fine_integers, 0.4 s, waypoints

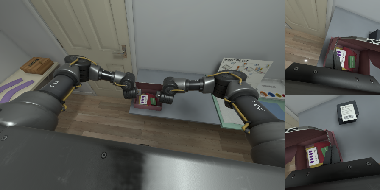R 560 -87 178, 63 -2 -78, -8 -100 -4, 2. L 562 128 180, 63 2 -78, 7 -100 4, 2. Base. Head 8 56. Camera 120 10 800, 55 8 -83, 14 -99 0
56010,-8696,17793,-29475,1418,-10442,172,56195,12816,17972,29486,1218,10442,172,0,0,0,1408,9788

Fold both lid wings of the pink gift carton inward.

54012,-8873,15063,-28187,879,-13650,0,54081,12982,15123,28118,702,13605,49,-3,0,-4,1392,9788
